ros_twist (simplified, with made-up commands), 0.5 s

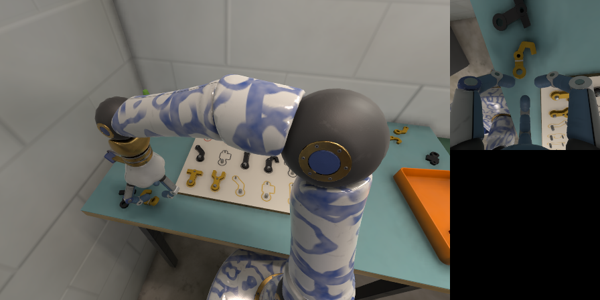R 298 330 1033, 0 -1 -100, 66 -75 1, 36, tips 0 -26 132, 22 13 132, -22 13 133. Base. Camera 19 151 1510, 67 0 -74, -1 -100 0

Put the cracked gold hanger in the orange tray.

twist: {linear: {x: -0.012, y: 0.020, z: -0.022}, angular: {x: 0.00, y: 0.00, z: 0.08}}
gripper: {position: 0.035}
thumb: {thumb_x: 0.000, thumb_y: 0.000, thumb_z: 0.000}
index: {index_x: 0.000, index_y: 0.000, index_z: 0.000}
middle: {middle_x: 0.000, middle_y: 0.000, middle_z: 0.000}
cmd_vel: {linear: {x: 0.000, y: 0.000}, angular: {z: 0.000}}
